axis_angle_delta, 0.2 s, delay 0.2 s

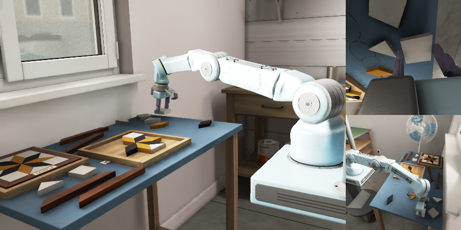R 786 -222 832, 18 -1 -98, -3 -100 0, 55. Camera -136 1040 1146, 54 -81 -22, -83 -55 -4

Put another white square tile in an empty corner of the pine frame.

position: -2.6 4.5 1.7; rotation: 0.00 0.01 -1.00 13.0; gripper: 5.0
